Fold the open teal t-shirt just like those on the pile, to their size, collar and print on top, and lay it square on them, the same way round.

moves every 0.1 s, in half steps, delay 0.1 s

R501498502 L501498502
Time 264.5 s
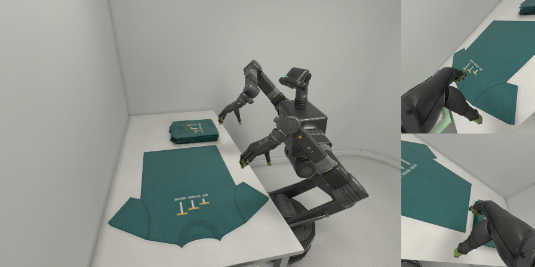C529 R541632533500600500400500502096t515488623i521606624m504606625r487607622l472604602e583570609 L557633436500600500600500497096t515512623i521394624m504394625r487393622l472396602e630630394

B503504504
B511513514
B520524526
B528535537
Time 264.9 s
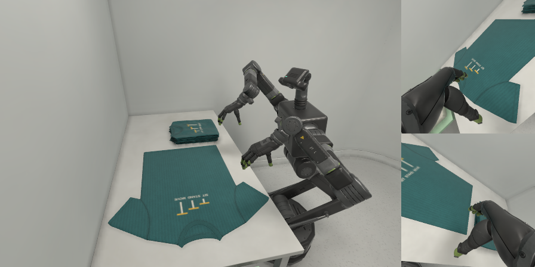C529 R539631528500600500400500500096t515488623i521606624m504606625r487607622l472604602e580570606 L558632431500600500600500500096t515512623i521394624m504394625r487393622l472396602e631631391

B533542544
B535544547
B533542545
B527535538
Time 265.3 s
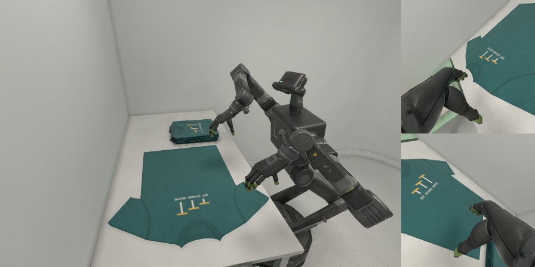C529 R525632493500600501401500487096t515488623i521606624m504606625r487607622l472604602e558570580 L556634400500600500599500513096t515512623i521394624m504394625r487393622l472396602e635631373

B519525527
B510512514
hold
hold
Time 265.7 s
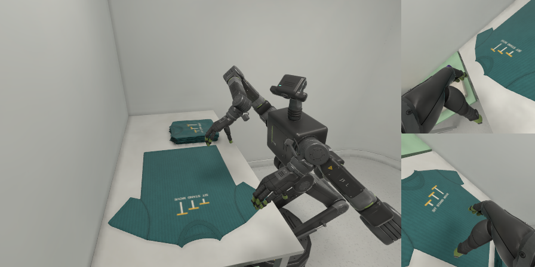C529 R521632476500600501402500480096t515488623i521606624m504606625r487607622l472604602e545570562 L559634385500600501598500520096t515512623i521394624m504394625r487393622l472396602e639630361

hold
hold
hold
hold
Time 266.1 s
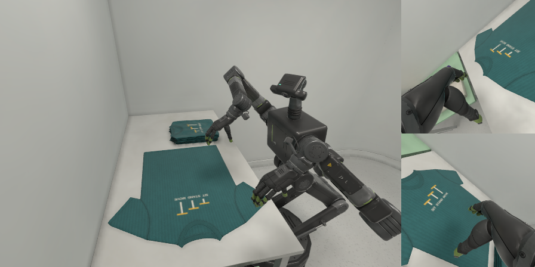C529 R521632478500600500402500480096t515488623i521606624m504606625r487607622l472604602e545570562 L559633386500600500598500520096t515512623i521394624m504394625r487393622l472396602e639630362

hold
hold
hold
hold
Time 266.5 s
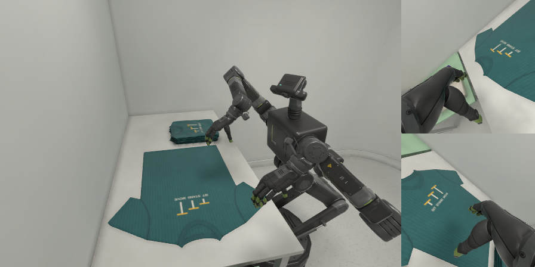C529 R521632478500600500402500480096t515488623i521606624m504606625r487607622l472604602e545570562 L559633386500600500598500520096t515512623i521394624m504394625r487393622l472396602e639630362

hold
R501500502499500498500
R503502497496502495500
R509506489488504489500
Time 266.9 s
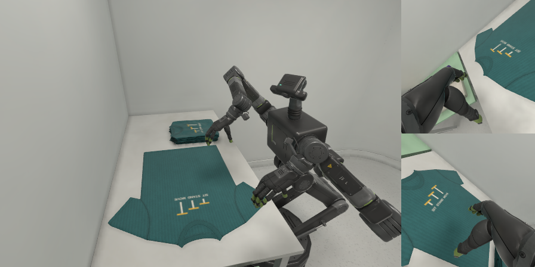C529 R521632477501600499402501481096t515488623i521606624m504606625r487607622l472604602e545570562 L559633386500600500598500520096t515512623i521394624m504394625r487393622l472396602e639631362

R514510480482506482500
R519512470474510473500
R523512462467514465500
R526510454462518456500
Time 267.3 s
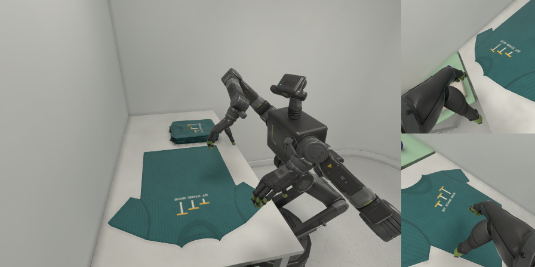C529 R525634472515598485402512485096t515488623i521606624m504606625r487607622l472604602e542574562 L559633386500600500598500520096t515512623i521394624m504394625r487393622l472396602e639630362

R528504447456522448500
R526496441451528440500
R522484439447534429500
R512472440445538421500
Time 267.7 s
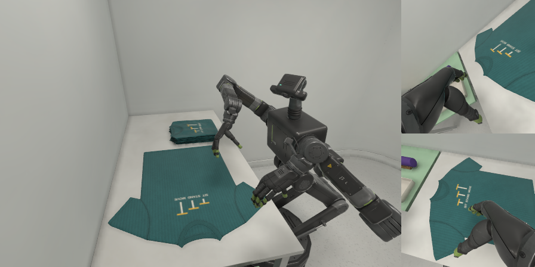C529 R531634459543577453411545492096t515488623i521606624m504606625r487607622l472604602e535583563 L559633386500600500598500520096t515512623i521394624m504394625r487393622l472396602e639631362

R499460443443544412500
R478450450443550404500
R450442461443556394500
R418442475443560385500
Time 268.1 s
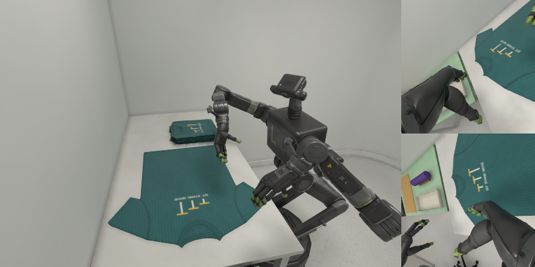C529 R530624446552519417451587489096t515488623i521606624m504606625r487607622l472604602e528599566 L559633386500600500598500520096t515512623i521394624m504394625r487393622l472396602e639631362

R388450496444562377500
R358464519443564370500
R328488545444566364500
R303518575441568358500
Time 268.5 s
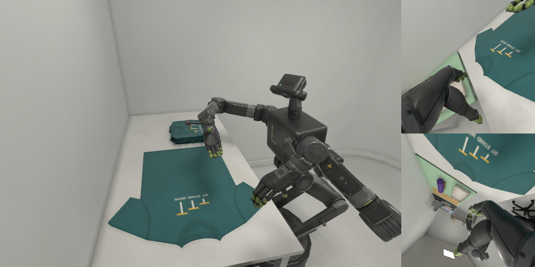C529 R504613445499458409521589459096t515488623i521606624m504606625r487607622l472604602e525619571 L559633386500600500598500520096t515512623i521394624m504394625r487393622l472396602e639631362

R279546608434574353500
R270562640424580357500
R283558658421580375500
R312544659425578398500
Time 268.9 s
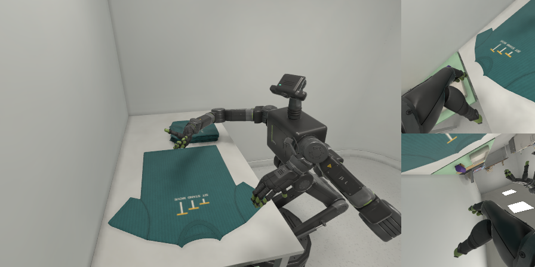C529 R457622469418468453544517412096t515488623i521606624m504606625r487607622l472604602e527640578 L559633386500600500598500520096t515512623i521394624m504394625r487393622l472396602e639631362

R345520652431576417500
R376504638437572430500
R406498623445566439500e491496471
R429502614451560440500e488492468
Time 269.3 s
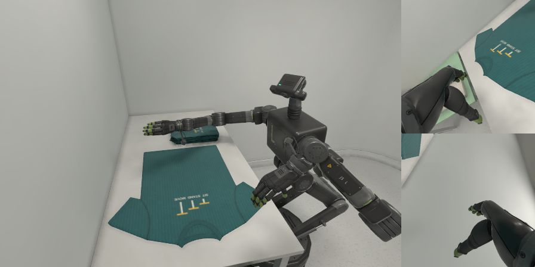C529 R424629503402518511482458411096t515488623i521606624m504606625r487607622l472604602e528646575 L559633386500600500598500520096t515512623i521394624m504394625r487393622l472396602e639631362

R454514600455554441500e490488469
R475530590455548438500e491486474
R493544580456542437500e492486478
R509556572459536437500e494492487
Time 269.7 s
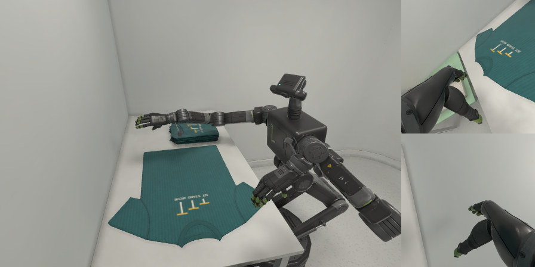C529 R418636521423558528441451436096t515488623i521606624m504606625r487607622l472604602e526644571 L559633386500600500598500520096t515512623i521394624m504394625r487393622l472396602e639631362

R521566561461532439500
R532570552463528442500
R538568544465524443500
R541562536468520448500
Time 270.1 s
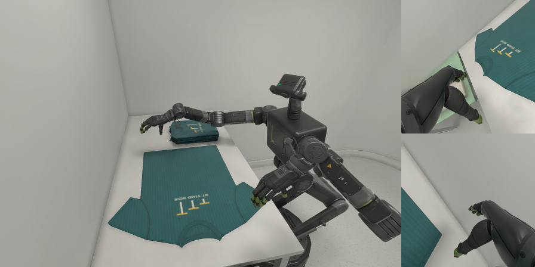C529 R425653533465592518410472466096t515488623i521606624m504606625r487607622l472604602e526644570 L559633386500600500598500520096t515512623i521394624m504394625r487393622l472396602e639631362

R541550526472516455500
R538540520477514461500
R533530517482510470500
R526522512488508476500
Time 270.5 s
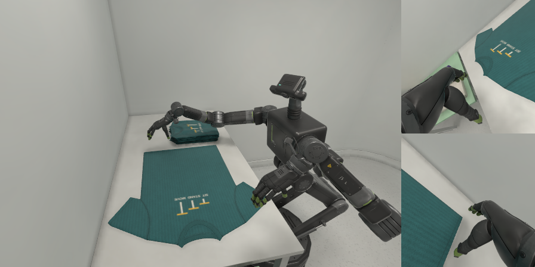C529 R433662536490599505403492477096t515488623i521606624m504606625r487607622l472604602e526644571 L559633386500600500598500520096t515512623i521394624m504394625r487393622l472396602e639631362

R518512506491504484500
R510504502
hold
hold
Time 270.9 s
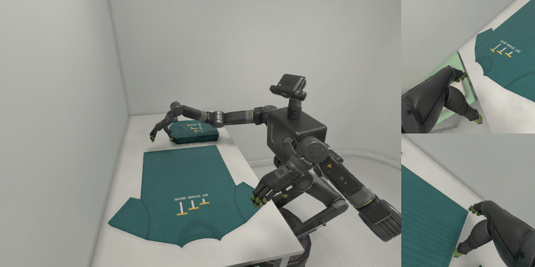C529 R436664537500600500402500480096t515488623i521606624m504606625r487607622l472604602e526645571 L559633386500600500598500520096t515512623i521394624m504394625r487393622l472396602e639631362

hold
hold
hold
R503496503
hold
hold
R503498503
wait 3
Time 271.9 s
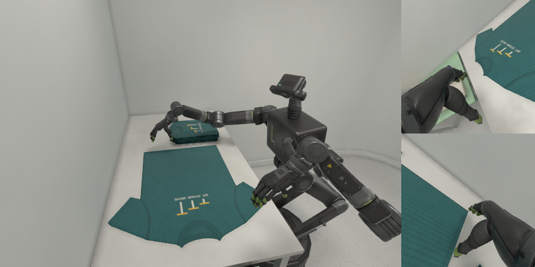C529 R436664537500600500402500480096t515488623i521606624m504606625r487607622l472604602e526645571 L559633386500600500598500520096t515512623i521394624m504394625r487393622l472396602e639631362

L499498496501498502500
L493498485505496503500
L486502472508492506500
L478506459512490508500e496538501
L471512448518486511500e490550503
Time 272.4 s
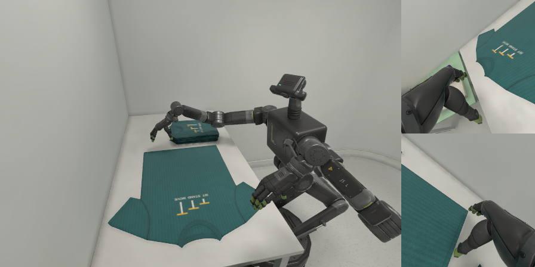C529 R436664537500600500402500480096t515488623i521606624m504606625r487607622l472604602e526645571 L557634383498600503597501522096t515512623i521394624m504394625r487393622l472396602e639633362

L462518438519484513500e478558505
L455530433520484511500e472562508
L444542432522484510500e459568511
L431556435523486509500e446570514
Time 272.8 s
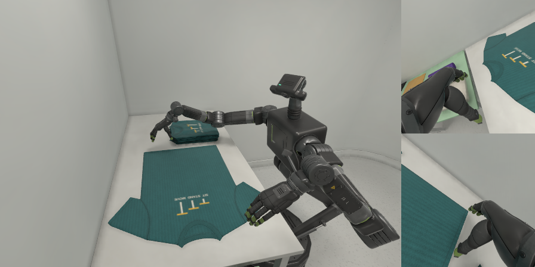C529 R436664537500600500402500480096t515488623i521606624m504606625r487607622l472604602e526645571 L549638372490598516594505532096t515512623i521394624m504394625r487393622l472396602e635643363

L419566446522488507500e432568519
L404576462520490504500e417564524
L392580482514494501500e406556528
L379582504510500499500e394544533
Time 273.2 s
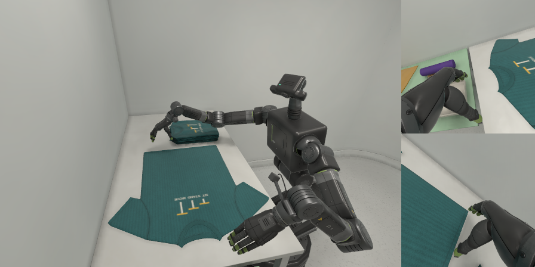C529 R436664537500600500402500480096t515488623i521606624m504606625r487607622l472604602e526645571 L533651361484594530591503541096t515512623i521394624m504394625r487393622l472396602e622656366

L368576524505504496500e386530540
L363564544498508494500
L365550561491510492500
L370536572483514493500
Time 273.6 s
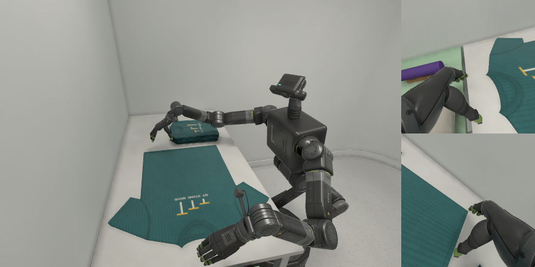C529 R436664537500600500402500480096t515488623i521606624m504606625r487607622l472604602e527645571 L508666364488593535592497539096t515512623i521394624m504394625r487393622l472396602e600662374

L381520576479514494500
L391504575475514495500e403464549
L405492571472514495500e414456547
L420482561470514496500e426454545
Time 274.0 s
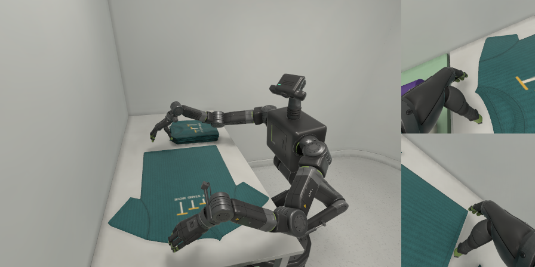C529 R436664537500600500402500480096t515488623i521606624m504606625r487607622l472604602e527645572 L483672378496597525595496530096t515512623i521394624m504394625r487393622l472396602e579658384

L435478550473512499500e439458542
L450476540476508500500e453464535
L465478530482506500500e464470528
L477482520487504500500e476478521
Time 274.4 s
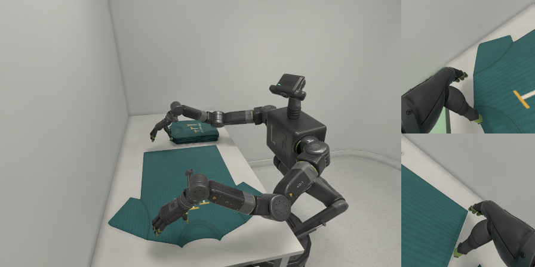C529 R436664537500600500402500480096t515488623i521606624m504606625r487607622l472604602e527645572 L469669388500600507598498522096t515512623i521394624m504394625r487393622l472396602e566649392

L488488510493502501500
hold
L501498502498500501500
hold
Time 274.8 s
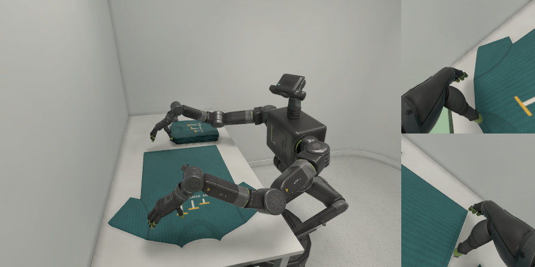C529 R436664537500600500402500480096t515488623i521606624m504606625r487607622l472604602e527645572 L466667390500600500598500520096t515512623i521394624m504394625r487393622l472396602e563647394

hold
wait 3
L506496500
hold
hold
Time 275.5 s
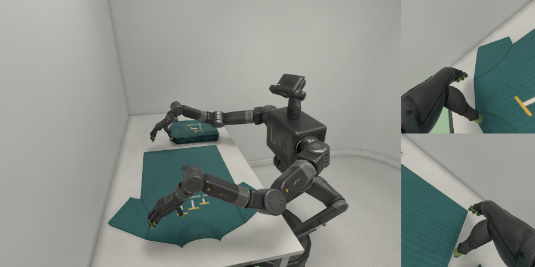C529 R436664537500600500402500480096t515488623i521606624m504606625r487607622l472604602e527645572 L466667390500600500598500520096t515512623i521394624m504394625r487393622l472396602e563647394

hold
R500502500t500501500r500498500l500499501 L500500500t500499500r500502500l500501501
R498508501t500507502i500496501m500498500r500494500l500496502 L497506500t500493502i500504501m500502500r500506500l500504502
R495516504t500501501i500498501r500498500l500499501 L496514501t500499501i500502501r500502500l500501501
R494520505t500505501i500495501m500495500r500495500l500499501 L494520500t500495501i500505501m500505500r500505500l500501501
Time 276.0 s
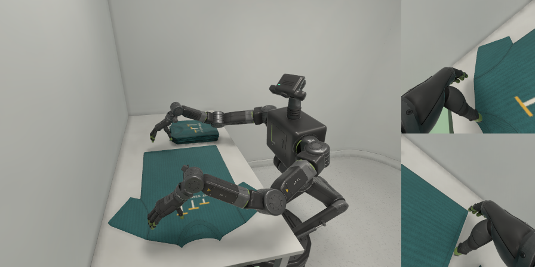C529 R435665537500600500402500480096t515491624i521603625m504605625r488603622l472602604e527645571 L466668390500600500598500520096t515508624i521397625m504395625r488397622l472398604e563647394

R493524504t500505500i500494500m500495500r500495500 L493524498t500495500i500506500m500505500r500505500
R491528502m500493500l500497502 L493524498m500507500l500503502
R493530504500502500500i500496500r500495500l500496502 L496526498i500504500r500505500l500504502
R495530504t500504500i500495500m500495500r500495500l500494503 L496526498500500500500t500496500i500505500m500505500r500505500l500506503
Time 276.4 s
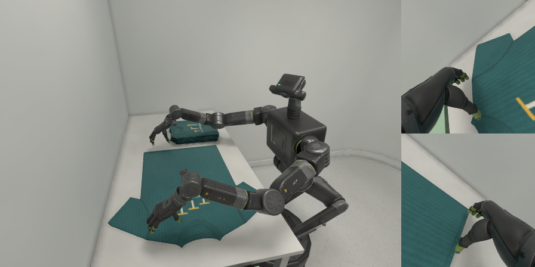C529 R433671538500600500402500480087t515496624i521597625m504598625r488598622l472600605e527646570 L464673389500600500598500520087t515504624i521403625m504402625r488402622l472400605e562648396

R497530503t500507499i500495500m500495500r500495500l501493503 L497526500t500494499i500505500m500505500r500505500l501507503
R497530503498500501500t500507499i500495500m500495500r500495500l501492503 L497526500t500493499i500505500m500505500r500505500l501508503
R498530501t500503500i500495500m500495500r500495500l500496501 L500526500t500497500i500505500m500505500r500505500l500504501
R500530503t500504500i500495500m500495500r500495500l500496501 L500524500t500496500i500505500m500505500r500505500l500504501
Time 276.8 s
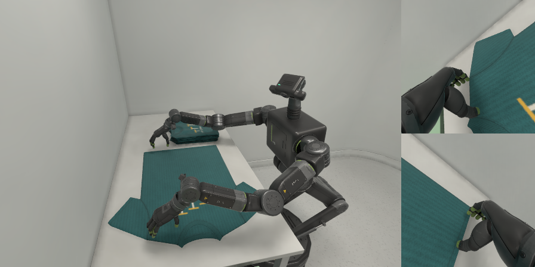C529 R432678538500600500402500480072t515504624i521590625m504592625r488591622l473591609e527649570 L463679389500600500598500520073t515496624i521410625m504408625r488409622l473409609e562650397

R501528502t500504500i500495500m500495500r500496500 L500522500t500496500i500504500m500505500r500505500
R501524502m500495500r500496500l500497501 L503520500i500503500m500505500l500503500
R503518500t500504500i500497500m500499500l500498500 L503516500t500497500i500503500m500501500l500502500
R503514500t500514500i500492500m500496500 L503510500t500488500i500507500m500503500
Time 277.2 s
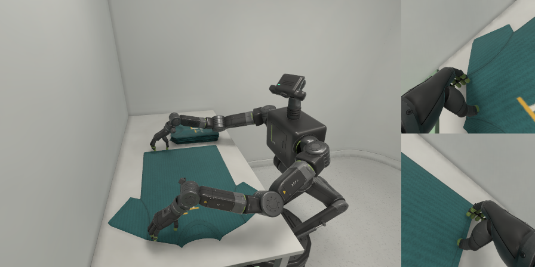C529 R432684539500600500402500481063t515508625i521585625m504586625r488585622l472587609e528651570 L463684389500600500598500520063t515492625i521415625m504414625r488414622l473413609e563652397

Rt500502500i500498500m500499500 Lt500499500i500501500m500502500
Rt500497500i500502500m500499500
Li500497500
hold
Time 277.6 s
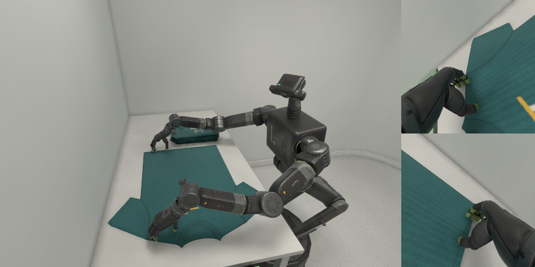C529 R432685539500600500402500480058t515511625i521583625m504585625r488585622l472587609e528652570 L463685389500600500598500520059t515490625i521417625m504416625r488415622l473413609e563653397

hold
hold
hold
R504496499
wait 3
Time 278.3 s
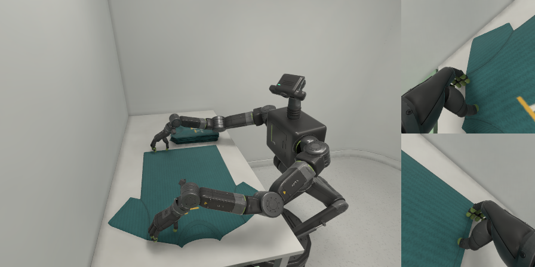C529 R432685538500600500402500480060t515509625i521584625m504585625r488585622l472587609e528653570 L463685389500600500598500520060t515491625i521416625m504416625r488415622l473413609e563653397

R503500500 L501500502
R503502500 L503502500
R503504500 L503504500
R502504499 L503504500
R502504499 L501504502
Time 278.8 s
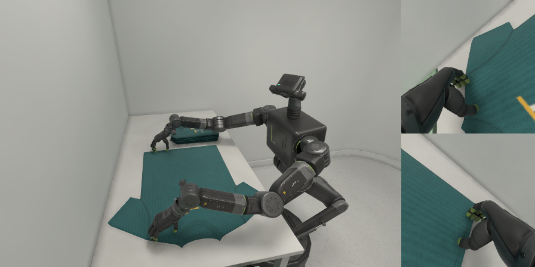C529 R432686538500600500402500481060t515509625i521584625m504585625r488585622l472587609e529653570 L463686389500600500598500520060t515491625i521416625m504416625r488415622l473413609e563653397

R503504500 L501506502
R503506500 L503506500
R503506500 L503506500
hold
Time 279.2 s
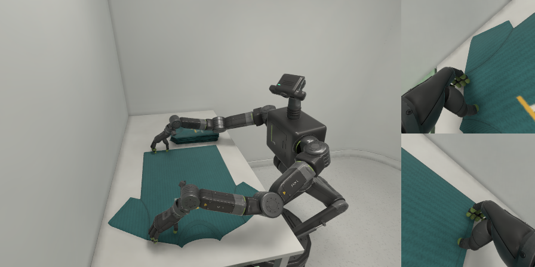C529 R432687538500600500402500481060t515509625i521584625m504585625r488585622l472587609e529654570 L462687389500600500598500520060t515491625i521416625m504416625r488415622l473413609e563654398

L503500500
R501498502
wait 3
R503500500 L503500500
R503502500 L503502500
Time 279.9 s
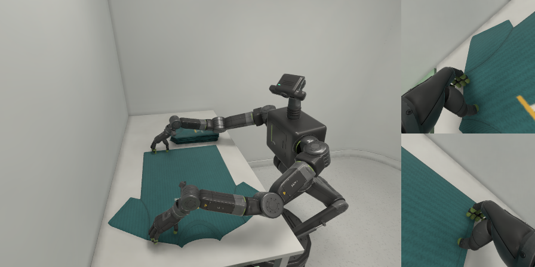C529 R432688538500600500402500480060t515509625i521584625m504585625r488585622l472587609e529654569 L463688389500600500598500520060t515491625i521416625m504416625r488415622l473413609e563654398

R503504500 L503504500
R503506500 L501506502
R503508500 L501508502
Lm500499500
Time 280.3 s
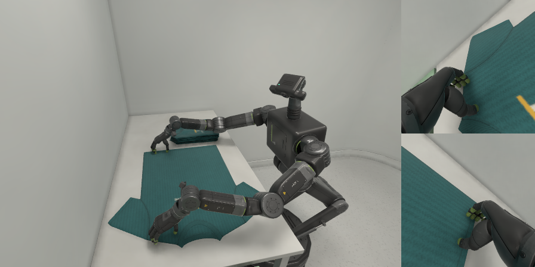C529 R432689538499600500402499480060t515509625i521584625m504585625r488585622l472587609e529654569 L462688389500600500598500520060t515491625i521416625m504416625r488415622l473413609e563655398

Lt500499500
Rm500499500
R503508500
hold
Rt500500499 Li501499500
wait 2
Ri501501500 Lm499499501
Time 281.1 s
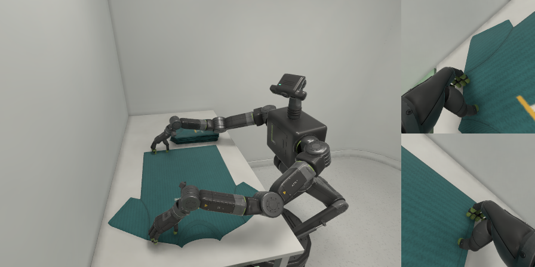C529 R432689538499600500402499480060t515509624i521584625m504584625r488585622l472587609e529654569 L462688389500600500598500520061t515491624i521416625m504416625r488415622l473413609e563654398

Rt500501501m500500501
hold
Li500499500
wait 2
Rt501501500
Rt501503500i500498500m500498500r500498500l500498500 Lt501497500i500502500m500501500r500503500l500502500
Rt501508500i499496500r500494500l500494500 Lt501493500i500504500m500502500r500507500l500506500
Rt501516499i499492500m500495500 Lt501485499i500508500m500504500
Rt501520497i499490499m500494499r500495500l500496500 Lt501480497i500510499m500506499r500505500l500504500
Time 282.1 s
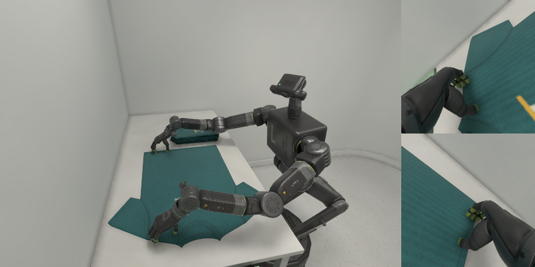C529 R432689538499600500402499480058t515510624i521583625m504583625r488582622l473584609e529654569 L462688389499600500598501520058t515490624i521417625m504417625r488418622l473416609e563654398

R501506502t501516498i500491499m500493499r500495500l500496500 Li500509499m500507499r500504500l500504500
Rt500507499i500493499m500494499r500493500l500494500 Lt500492499i500507500m500506500r500506500l500506500
Rt500501500i500496500m500496500r500494500l500494500 Lt500499500i500504500m500504500r500506500l500506500
R504506502t500496501i500499501m500499501r500498500l500498500 Lt500504501i500501500m500501500r500502500l500502500
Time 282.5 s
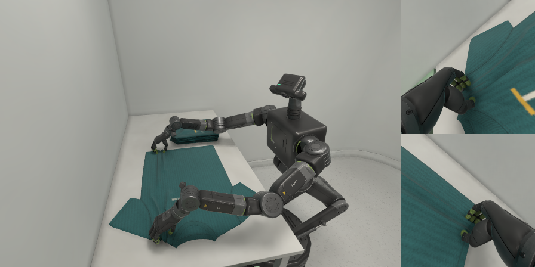C529 R432689538499600499402499480031t516528623i521573624m504576624r488575622l472577609e529654569 L462689389499600500598501520032t516472622i521426625m504424624r488425622l472423609e563655398

Rt499491502i500504501m500502501r500504500l500503500 Lt499509502i500497501m500498501r500497500l500497500
Rt499488502i500506501m500504501r500507500l500506500 Lt499512502i500495501m500496501r500494500l500494500
Rt499489501i500506500l500505500 Lt499511502i500494501m500496501r500495500l500495500
Rt500490500i500505500m500504500l500503500 Lt500509500l500497500
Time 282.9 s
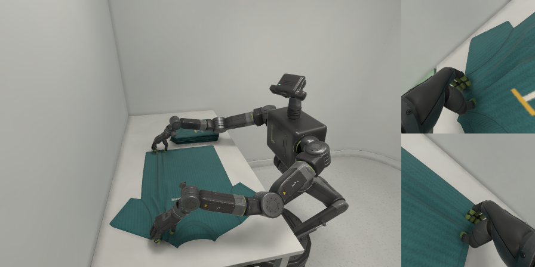C529 R432689538499600499402499480038t515523624i521575625m504576625r488576622l472578609e529654569 L462688389499600500598501520039t515478624i521426625m504424625r488424622l472422609e563655398

Rt500492500m500503500 Lt500507500i500496500m500498500
Rt500493500i501503500 Lt501506500i500497500m500498500
Rt500499501i500499500m500499501r500498500l500498500 Lt500501500i500499500m500499500r500502500l500502500
Rt500508500i500497500m500499500r500495500l500495500 Lt501492500i500504500m500502500r500506500l500506500
